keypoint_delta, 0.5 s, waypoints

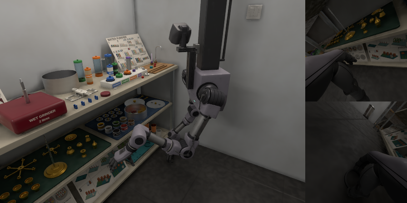R 136 1237 1351, 0 100 0, -57 0 -82, 54, tips 15 10 125, 23 78 126, 5 79 125, -11 40 67, -27 38 60. L -195 775 808, 0 100 0, 100 0 9, 96, tips 15 12 123, 26 -105 124, 5 -106 125, -16 -106 122, -40 -102 103. Base. Camera 1252, -1 42 91, 100 3 0

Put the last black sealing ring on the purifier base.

R501500500489500485512500518t500509499i500495499m500493500r500500495l500500496 L501500501 B500500500
